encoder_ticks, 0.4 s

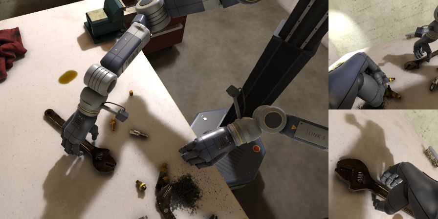R joints 54 63 -77 60 53 -50 12, 635 -399 21, 0 0 -100, 100 -10 0, 46, tips 15 16 124, 21 77 125, 4 78 126, -12 78 122, -28 80 109. L joints 19 58 -90 95 4 -46 85, 524 -129 127, 28 -50 -82, -86 24 -44, 0, tips 21 -44 80, 17 -47 124, 6 -44 75, -10 -40 66, -23 -39 59. Torso joints 655. Camera 796 -78 773, -47 -22 -86, -54 84 8
2668,2765,1171,2733,2654,1476,2183,46,15,16,124,21,77,125,4,78,126,-12,78,122,-28,80,109,2261,2704,1027,3131,2088,1525,3010,0,21,-44,80,17,-47,124,6,-44,75,-10,-40,66,-23,-39,59,655

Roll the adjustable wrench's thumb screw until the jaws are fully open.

2663,2757,1166,2716,2655,1494,2177,47,15,16,124,21,78,125,3,78,125,-13,78,122,-28,80,109,2259,2705,1028,3129,2091,1525,3009,0,21,-45,81,17,-47,125,6,-44,75,-10,-40,66,-22,-39,59,654
